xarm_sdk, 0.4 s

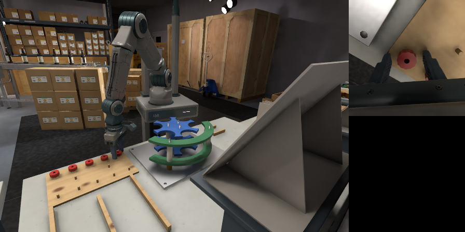R 362 -309 17, 0 0 -100, 84 -55 0, 53. Base. Camera 1098 -338 470, -86 36 -36, 38 93 2
arm.set_servo_cartesian([361.7, -308.7, 16.6, -180.0, 0.0, 56.8])
arm.set_gripper_position(406)
base.move(0.0, 0.0, 0.0)

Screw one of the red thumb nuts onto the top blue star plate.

arm.set_servo_cartesian([361.9, -308.8, 16.8, -180.0, 0.0, 56.8])
arm.set_gripper_position(97)
base.move(-0.1, 0.1, 0.0)
